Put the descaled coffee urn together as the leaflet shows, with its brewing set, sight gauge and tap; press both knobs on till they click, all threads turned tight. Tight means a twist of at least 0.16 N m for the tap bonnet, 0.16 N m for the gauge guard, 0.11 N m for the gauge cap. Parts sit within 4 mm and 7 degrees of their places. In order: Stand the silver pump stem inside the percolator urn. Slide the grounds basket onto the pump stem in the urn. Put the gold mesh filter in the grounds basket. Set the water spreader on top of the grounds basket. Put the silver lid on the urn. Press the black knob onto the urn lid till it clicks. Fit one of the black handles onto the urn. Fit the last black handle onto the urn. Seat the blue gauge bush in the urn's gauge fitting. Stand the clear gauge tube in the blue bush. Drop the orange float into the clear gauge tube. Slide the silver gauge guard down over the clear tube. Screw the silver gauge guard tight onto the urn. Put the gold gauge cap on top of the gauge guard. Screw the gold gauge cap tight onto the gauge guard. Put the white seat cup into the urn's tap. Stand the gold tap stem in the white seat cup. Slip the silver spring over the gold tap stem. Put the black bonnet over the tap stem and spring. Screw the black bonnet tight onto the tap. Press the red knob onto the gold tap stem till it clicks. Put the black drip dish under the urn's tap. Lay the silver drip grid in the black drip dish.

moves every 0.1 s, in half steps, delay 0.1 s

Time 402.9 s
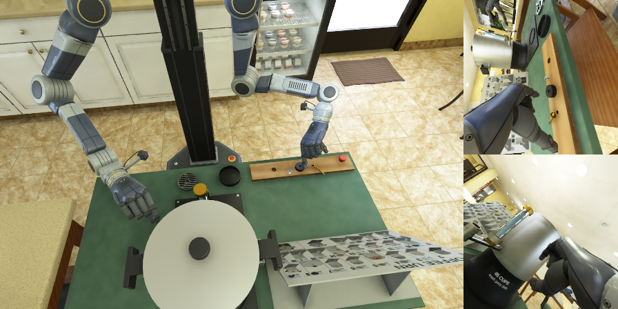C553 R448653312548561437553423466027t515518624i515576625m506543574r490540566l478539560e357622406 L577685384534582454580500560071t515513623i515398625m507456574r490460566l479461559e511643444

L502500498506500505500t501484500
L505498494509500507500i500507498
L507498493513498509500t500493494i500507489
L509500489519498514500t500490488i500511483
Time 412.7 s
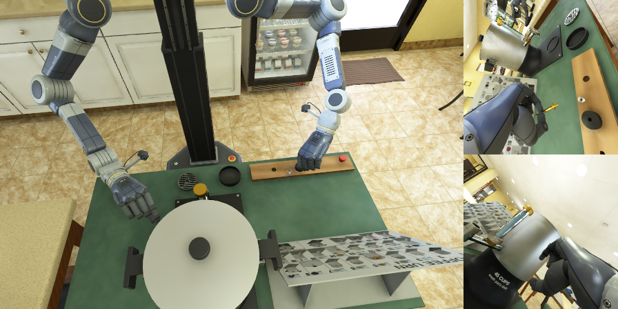C553 R448653312548561437553423466027t515518624i515576625m506543574r490540566l478539560e357622406 L563672364519593467579506561000t518463606i519448608m506455565r490458557l478459552e576589462

L424460474470500479500
L424462476472502481500e535400395
L430466478472500483500e521422382
L432468481474498483500e503480412
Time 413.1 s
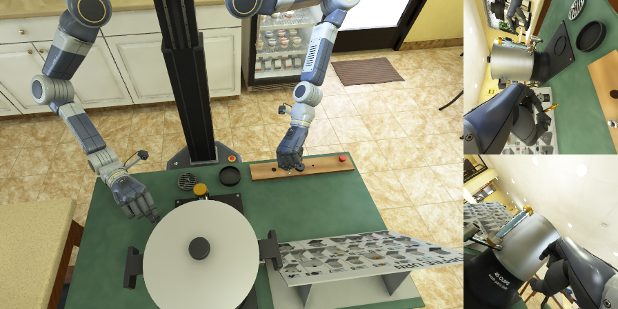C553 R448653312548561437553423466027t515518624i515576625m506543574r490540566l478539560e357622406 L545662357534577446580506559000t518463606i519448608m506455565r490458557l478459552e582570444

L426468480474498481500e498528445
L420470481474498481500e492552445
L418474481476500481500e486560438
L416476479478500482500
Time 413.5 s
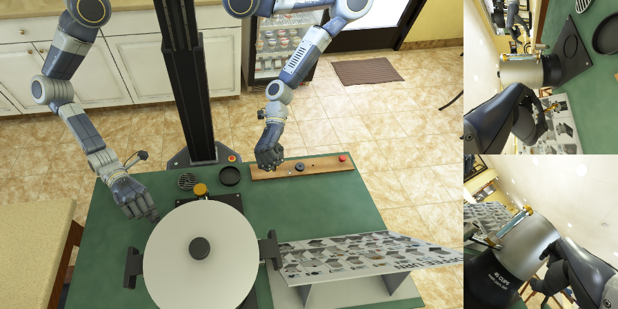C553 R448653313548561437553423466027t515518624i515576625m506543574r490540566l478539560e357622406 L531656352543562434580507559000t518463606i519448608m506455565r490458557l478459552e581575435

L416476479478500484500
L416476479478500484500
L416476479476500481500
L418478481478500482500
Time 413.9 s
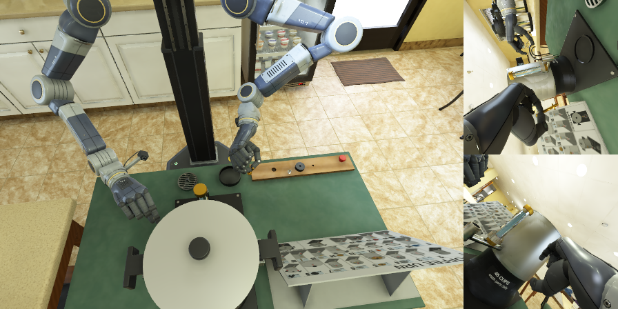C553 R448654312548561437553423466027t515518624i515576625m506543574r490540566l478539560e357622406 L513650347549545425581506558000t518463606i519448608m506455565r490458557l478459552e575591421

L420480481480500484500
L425486482483500486500
L433490483485500488500
L443494484487500491500
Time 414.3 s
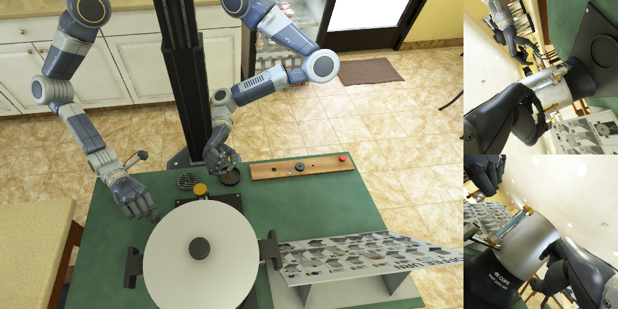C553 R447653312548561437553423466027t515518624i515576625m506543574r490540566l478539560e357622406 L496645342554527420582504557000t518463606i519448608m506455565r490458557l478459552e562606409

L451500485491500493500
L459506488494502495500
L467510488496502498500
L475510491
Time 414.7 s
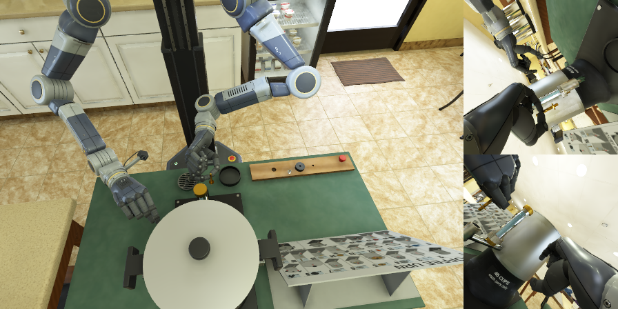C553 R447653312548561437553423466027t515518624i515576625m506543574r490540566l478539560e357622406 L484646338556518419582503557000t518463606i519448608m506455565r490458557l478459552e550616404

L481508494
L487506495
L490506497
L494502499
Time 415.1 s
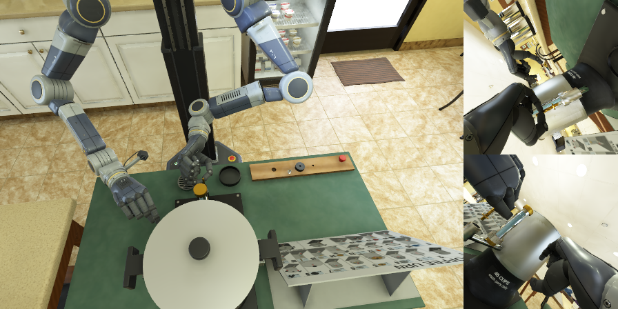C553 R447653312548561437553423466027t515518624i515576625m506543574r490540566l478539560e357622406 L479648336555517419582503557000t518463606i519448608m506455565r490458557l478459552e547618403

hold
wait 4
L502500502
hold
L502498502
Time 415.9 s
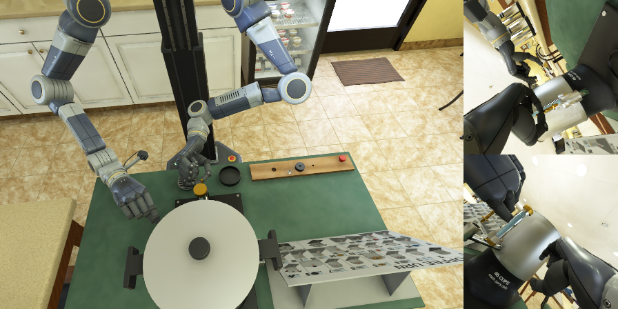C553 R447653312548561437553423466027t515518624i515576625m506543574r490540566l478539560e357622406 L479648336555517418582504557000t518463606i519448608m506455565r490458557l478459552e547618403

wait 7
L502500502
L502502502500500498500
L500504502
L500504502502500498500
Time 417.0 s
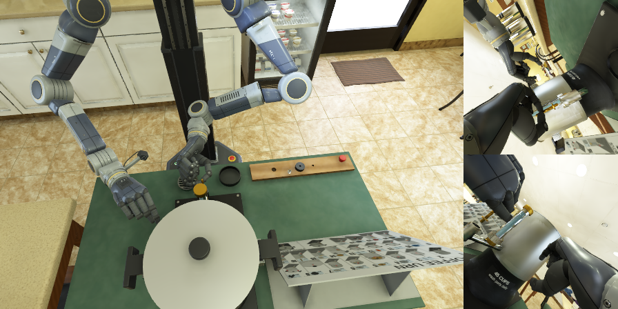C553 R447653312548561437553423466027t515518624i515576625m506543574r490540566l478539560e357622406 L479648336555517418582503557000t518463606i519448608m506455565r490458557l478459552e547618403

hold
L502502500500500498500
L502504502
L500508502500500498500
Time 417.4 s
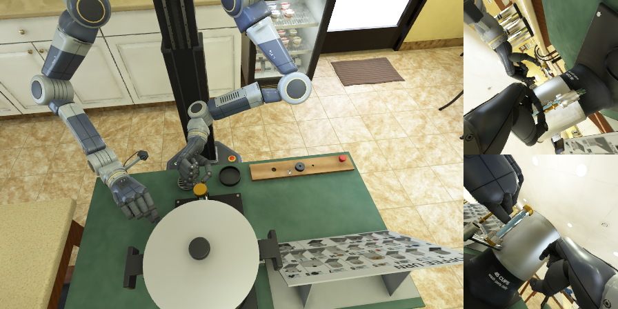C553 R447653312548561437553423466027t515518624i515576625m506543574r490540566l478539560e357622406 L479649336556517419582501557000t518463606i519448608m506455565r490458557l478459552e547618402

L500512502
L500514502
L500510502
hold
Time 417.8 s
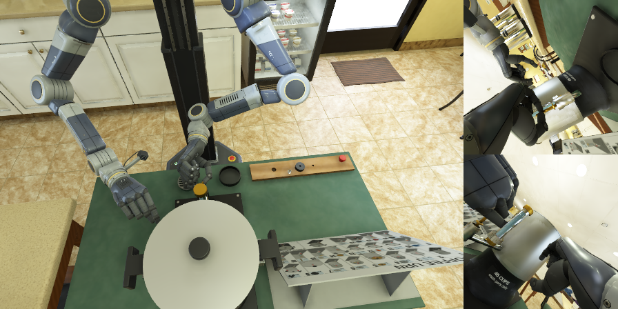C553 R447653312548561437553423466027t515518624i515576625m506543574r490540566l478539560e357622406 L479652336556516419582500557000t518463606i519448608m506455565r490458557l478459552e546619403

hold
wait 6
L502500502
L502502502
L500504502
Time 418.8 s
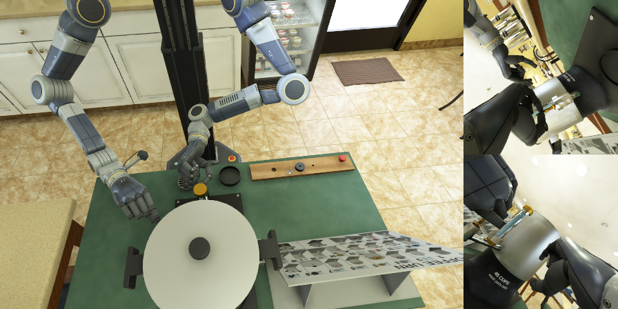C553 R447653312548561437553423466027t515518624i515576625m506543574r490540566l478539560e357622406 L479652336556516419582500557000t518463606i519448608m506455565r490458557l478459552e546619403

L500506502
L500506502
L500504502
hold
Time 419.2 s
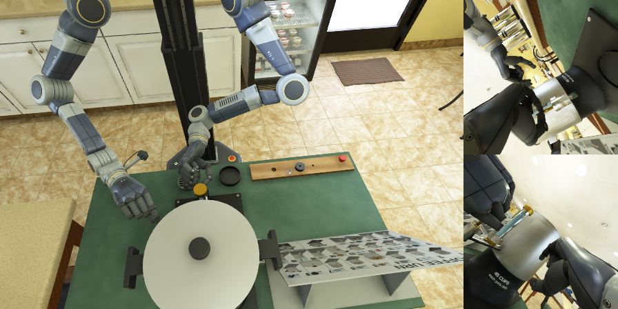C553 R447653312548561437553423466027t515518624i515576625m506543574r490540566l478539560e357622406 L479654336556517419582500557000t518463606i519448608m506455565r490458557l478459552e545619403

L502500502
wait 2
L500502502
L500506502e497498494
L500508502
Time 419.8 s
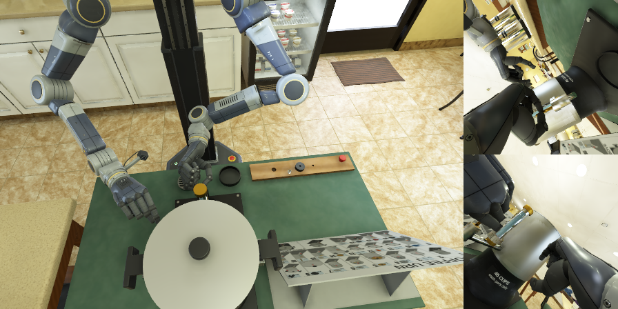C553 R447653312548561437553423466027t515518624i515576625m506543574r490540566l478539560e357622406 L479654336556517419582500557000t518463606i519448608m506455565r490458557l478459552e545619403

L502508502
L502508502
L502506502
L500504502
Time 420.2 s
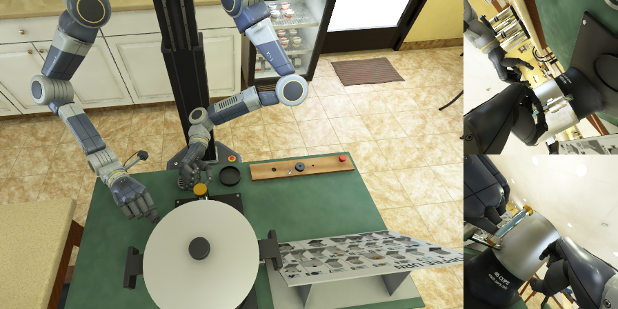C553 R447653312548561437553423466027t515518624i515576625m506543574r490540566l478539560e357622406 L479656336556517419582500557000t518463606i519448608m506455565r490458557l478459552e545619402

hold
hold
Lt501497499i500503499
Lt500499500i500501500
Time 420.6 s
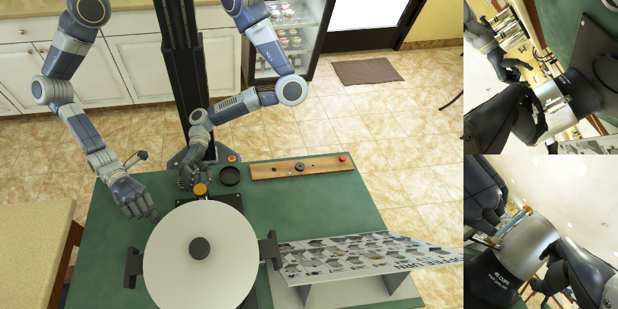C553 R447653312548561437553423466027t515518624i515576625m506543574r490540566l478539560e357622406 L479657336556517419582500557000t518463606i519448608m506455565r490458557l478459552e545619403

Lt500501500i500499500
Lt500502500i500498500
Lt500504501i500496500
Lt500507502i499490500m500500502r500501502l500501501
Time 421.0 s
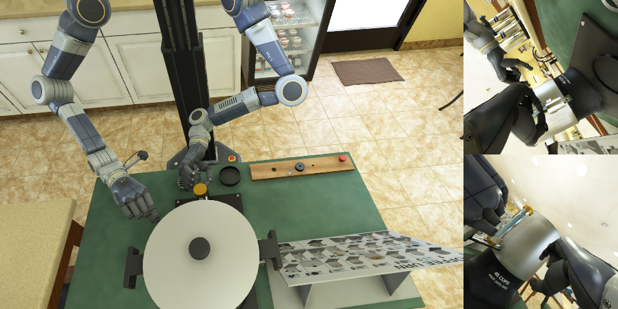C553 R447653312548561437553423466027t515518624i515576625m506543574r490540566l478539560e357622406 L479657336556517419582500557000t518465606i519446608m506455565r490458557l478459552e545619403

Lt500507501i499490499m500501505r500500503l500501504
Lt500503499m500501507r500501504
Li499497500
Lm500500504r500500502l500500502
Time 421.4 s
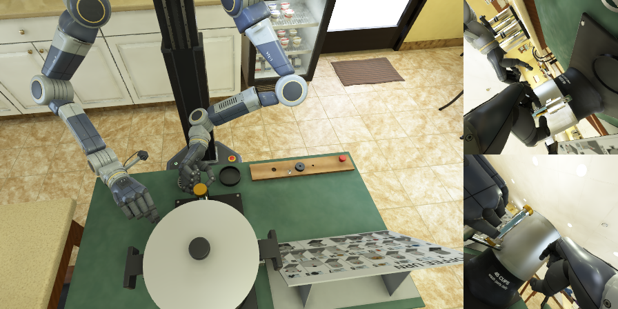C553 R447653312548561437553423466027t515518624i515576625m506543574r490540566l478539560e357622406 L479657336556517419582500557010t518471606i518436607m506456571r490459561l478460556e545619403

Lm500500503r500500502
L497496506r500500502l500500502
L495494512r500500502
L496492520502502500500r500500502l501500501
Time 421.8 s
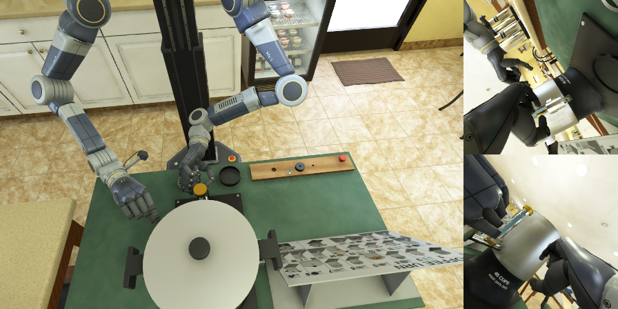C553 R447653312548561437553423466027t515518624i515576625m506543574r490540566l478539560e357622406 L479657336556517419582500557010t518471606i518435608m506457574r490459563l478460557e545620403

L499490524504504502500
L509488531506508505500l501501501
L520488536509514507500r500501501
L538488540513522507500
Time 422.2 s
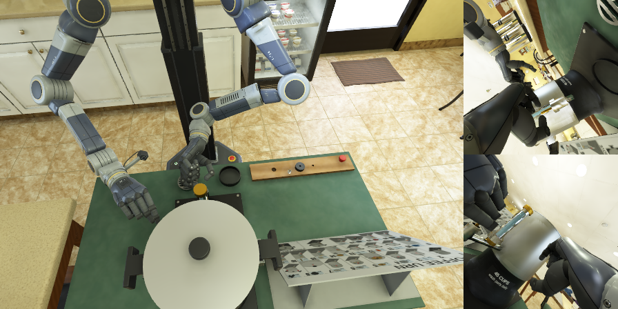C553 R447653312548561437553423466027t515518624i515576625m506543574r490540566l478539560e357622406 L479654342551521417585500552010t518471606i518435608m506457574r490459565l479460559e551616404

L554488542517528508500r500501501
L560492539519528508500
L561496535519526508500e579408551
L559496530519526508500t499505501i499496500e576432601
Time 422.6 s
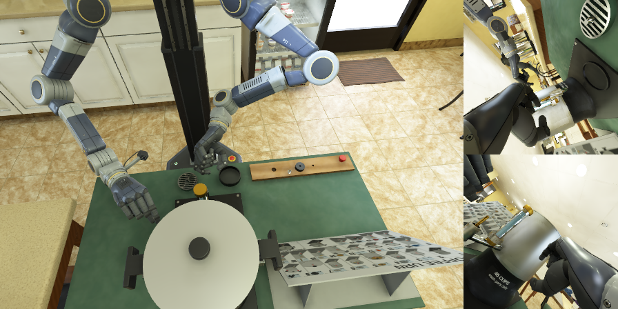C553 R448653312548561437553423466027t515518624i515576625m506543574r490540566l478539560e357622406 L489653349535533412593500537010t518471606i518435608m506457574r490460566l479461559e565600407

L561496531519528506500i499495500e566432616
L565498533519530506500
L565502531522530504500
L560510524520526500500
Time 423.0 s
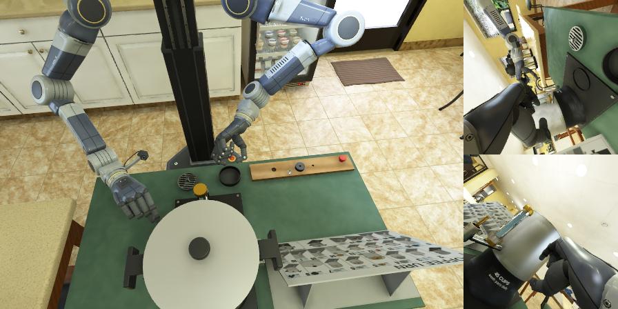C553 R448653313548561437553423466027t515518624i515576625m506543574r490540566l478539560e356622406 L501653356514547413599502516017t517475607i517431608m506456574r490460566l479461559e579583428

Re500498498 L552512518516520500500e506426499
L547510515514520499500e503436492
L544508517516520500500e498450496
L548510519516520500500e498464502
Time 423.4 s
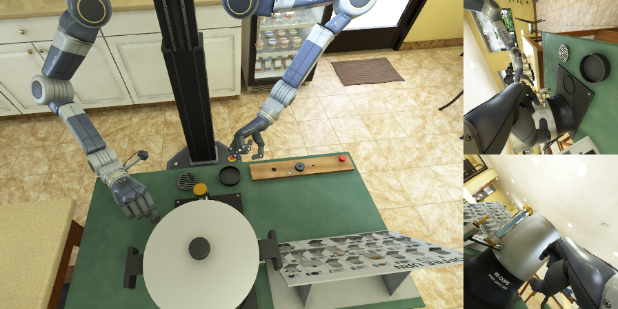C553 R448654312548561437553423466027t515518624i515576625m506543574r490540566l478539560e357622406 L514656361497559419600501497017t517475607i517430608m506456574r490460566l479461559e581565433

L550514521516522500500e498472500
L552518522518524498500e497478492
L560524522521528496500e496482481
L576532524525536493500e495492471
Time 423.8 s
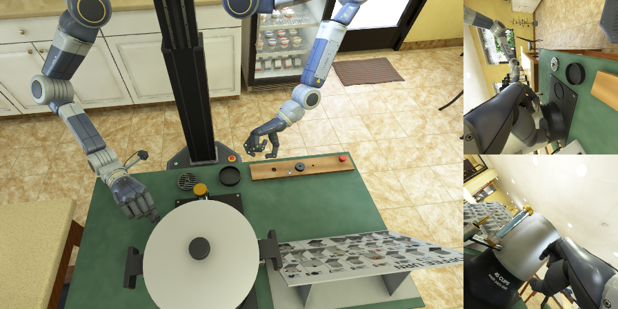C553 R448653313548561437553423466027t515518624i515576625m506543574r490540566l478539560e357622406 L525660366485569429598501480017t517475607i517430608m506456574r490460566l479461559e581560432

L587536529529538491500e494500463
L585536529527538489500e494514461
L576534526523534488500e494524461
L562530521519530488500e494526465
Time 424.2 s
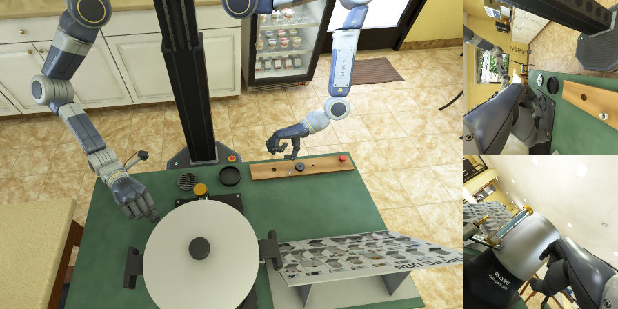C553 R448653312548561437553423466027t515518624i515576625m506543574r490540566l478539560e357622406 L543668373473582450589500454017t517475607i517430608m506456574r490460566l479461559e580562425

L549522515515524490500e496530477
L533516512511518493500e499528492
L521512510507512495500e500524496
L512506505502506496500e500512498
